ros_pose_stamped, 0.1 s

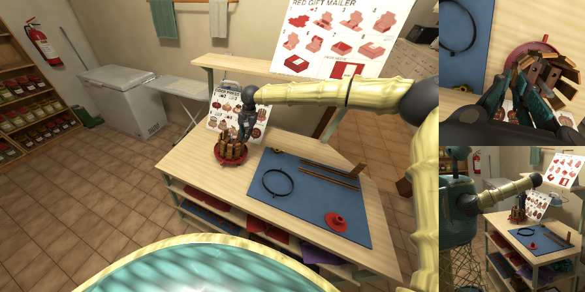R 752 109 187, 0 -1 -100, 17 99 -1, 15. Base. Camera 127 28 712, 68 24 -69, 34 -94 0
pose: {position: {x: 0.7518, y: 0.1094, z: 0.1865}, orientation: {x: 0.084, y: 0.996, z: -0.005, w: 0.002}}
gripper: {position: 0.0154}
base: {forward: 0.0000, left: 0.0000, turn_left: 0.000}

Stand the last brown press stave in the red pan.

pose: {position: {x: 0.7561, y: 0.0745, z: 0.2013}, orientation: {x: 0.128, y: 0.992, z: -0.005, w: 0.002}}
gripper: {position: 0.0264}
